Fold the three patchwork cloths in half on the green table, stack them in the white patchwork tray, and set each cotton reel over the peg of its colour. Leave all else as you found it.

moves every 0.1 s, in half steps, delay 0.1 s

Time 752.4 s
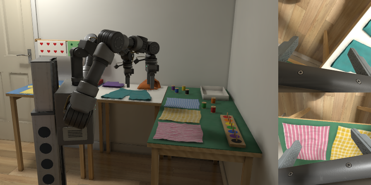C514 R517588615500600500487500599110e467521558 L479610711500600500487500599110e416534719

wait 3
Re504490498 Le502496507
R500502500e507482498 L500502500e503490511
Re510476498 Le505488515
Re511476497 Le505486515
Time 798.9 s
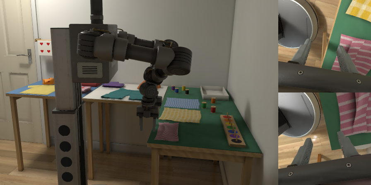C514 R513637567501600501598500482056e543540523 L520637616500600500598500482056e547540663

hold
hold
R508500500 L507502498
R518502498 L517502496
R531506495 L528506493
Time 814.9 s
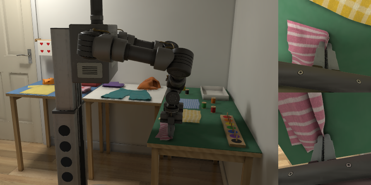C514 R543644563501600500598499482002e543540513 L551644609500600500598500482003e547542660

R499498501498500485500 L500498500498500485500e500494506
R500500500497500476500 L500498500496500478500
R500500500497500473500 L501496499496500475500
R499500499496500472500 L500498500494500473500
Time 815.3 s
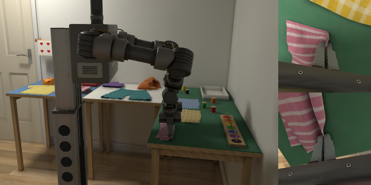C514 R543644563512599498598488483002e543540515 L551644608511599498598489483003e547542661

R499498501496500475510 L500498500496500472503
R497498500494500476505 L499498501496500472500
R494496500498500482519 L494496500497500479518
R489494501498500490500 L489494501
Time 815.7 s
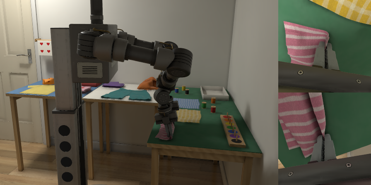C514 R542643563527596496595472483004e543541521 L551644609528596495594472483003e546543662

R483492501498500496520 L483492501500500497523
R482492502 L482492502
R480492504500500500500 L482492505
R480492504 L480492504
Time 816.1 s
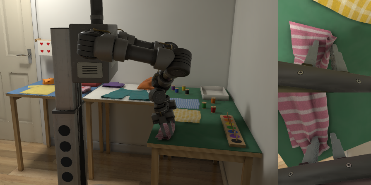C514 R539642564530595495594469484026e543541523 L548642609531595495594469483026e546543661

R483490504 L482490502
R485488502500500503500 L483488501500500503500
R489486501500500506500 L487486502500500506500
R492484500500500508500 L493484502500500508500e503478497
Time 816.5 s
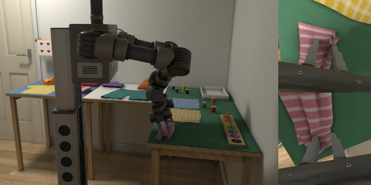C514 R536640564530595495594470484026e543540525 L545641610530595495594469483026e546542661

R496482502502500510500 L496482502502500510500
R496480502502500510500 L497480500503500511500
R497478500503500511500 L496478499503500511500
R497478500502500513500 L497480500501500511500
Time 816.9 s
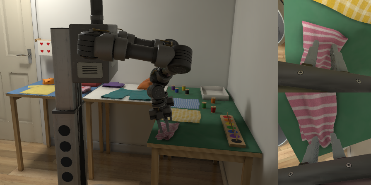C514 R535637564523597496596476483026e544536521 L543637610524597496596476483026e547537661

R497482500502500510500 L497482500502500510500
R497488500500500508500 L499486501500500508500
R499492501
R500496500 L500496500
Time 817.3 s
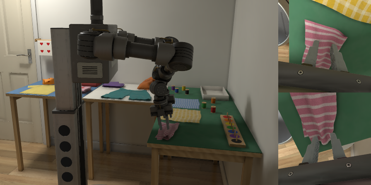C514 R535634564517598498597483483026e544534519 L543634610518598497597482483026e548535662

hold
hold
hold
R501494499500508503503 L503494500502508504503
R504488498502516504510 L504490501503516505510
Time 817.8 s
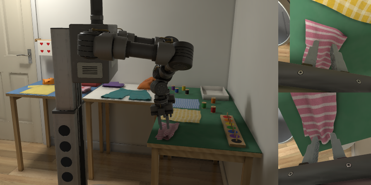C514 R535633564517599497597483483026e544534518 L543633610517598497597482483026e548534662

R508482497503526508500 L508482500503526508500
R508480494505534510516e501478477 L510478501505532510511
R511476494505538512500 L511474502505536512500
R511474494505538512506 L511474502505538512506
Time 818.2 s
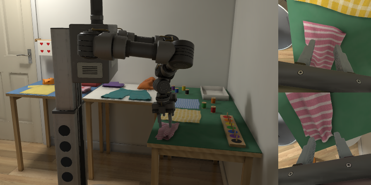C514 R536630564511599497593489465042e544530515 L545630610511599497593489465042e548530664

R510476495505538512500 L511476502505538512500
R510478495505538510504 L510478501506538511504
R511480497503540508500 L510480501505540510500
R511482497503540508500 L510482501503540508500
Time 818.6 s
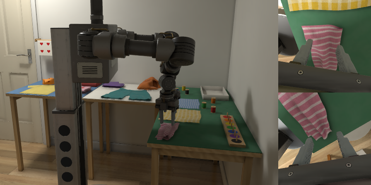C514 R538625563503600499582497443052e544528510 L547625610503600499582497443052e548525663

R508486497502538504500 L510486501502538504500
R508490497501538501500 L510488501501538501500e501478493
R507492498500540500500 L508492500500540500500e501478493
R508492497500542500500 L508490500500540500500
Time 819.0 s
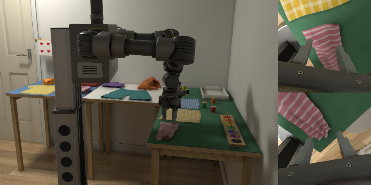C514 R540623562500600500564500424052e543527508 L549623610500600500565500424052e548521662

R507492498500540500500 L507492498500540500500
R507492498500540500500 L506494500500540500500
R508492500500540500500 L508492500500540500500
R508492500500540500500 L508492500500540500500
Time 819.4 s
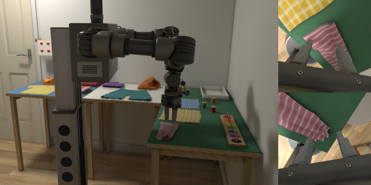C514 R541621562500600500541500409052e543527507 L550621610500600500542500409052e548519661

R507494498500540500500e501486501 L508492497500540500500
R507494498500540500500e503474505 L507494498500540500500
R508492500500540500500 L507492498500540500500
R508490500500540500500 L508492500500540500500
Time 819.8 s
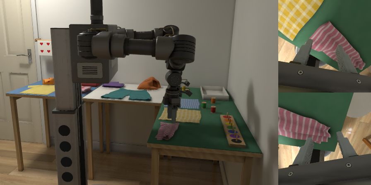C514 R543620561500600500516500401052e543524507 L552620610500600500517500401052e548517660

R507494498500540500500 L508494500500540500500
R507494498500538500500 L508494500500540500500
R507496498500532500500 L507494498500532500500
R506496500500524500500 L504496498500522500500e500488494
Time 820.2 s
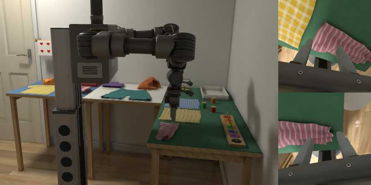C514 R544619561500600500490500400052e543524506 L553619610500600500490500400052e548515660

L501498499500512500500
hold
hold
hold
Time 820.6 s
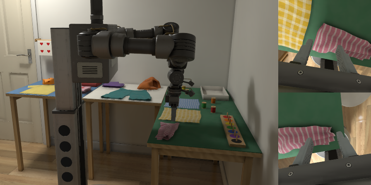C514 R545618561500600500482500402052e543524506 L554619609500600500483500402052e548514659

R500510506500500500494
R501522514500500500482
R501538523
R503546527500500500474
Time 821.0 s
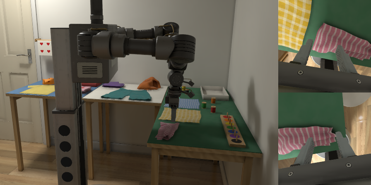C514 R545622563500600500482500402034e543527509 L554618609500600500483500402052e548514659

R502550528
R502552528499500499488
R502552528
R502554528e498536538
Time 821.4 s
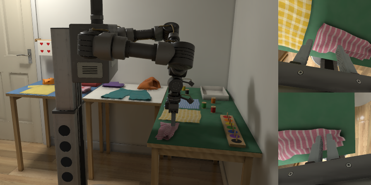C514 R546632569500600499482499402010e544535515 L554619609500600500483500402052e548514659

R503554524e498532533
R501554517e496534523
R499546510
R500534503500500500503 L500498500
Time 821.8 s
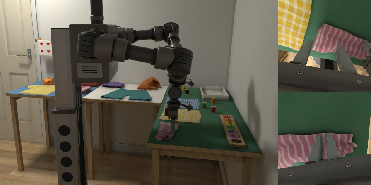C514 R546641572500600499482499402010e543540520 L554619610500600500483500402052e548514659

R500518500
R500506500500500500497
hold
hold
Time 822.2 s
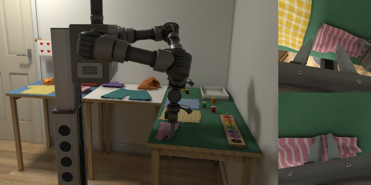C514 R546644572500600499482499402007e543543521 L554618610500600500483500402052e548514659

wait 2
R500500500
R500502500
hold
R500504500
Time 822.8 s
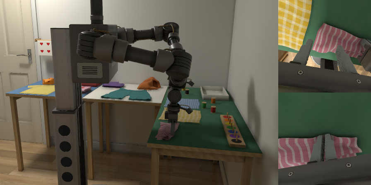C514 R546645572500600499482499402005e543543521 L554618610500600500483500401052e548514659

hold
R500504500
hold
R499504499
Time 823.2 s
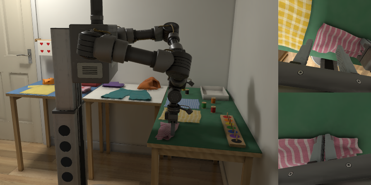C514 R546645572500600499482499402005e543544521 L554618610500600500483500402052e548514659

hold
R499504499
R501504501
R506504500
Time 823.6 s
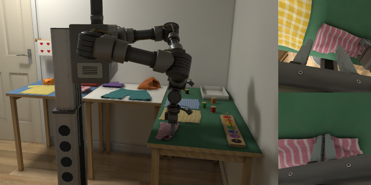C514 R546646572500600499482499402005e542544521 L554618610500600500483500402052e548514659

R510504498
R515504498
R520504496
R524504494
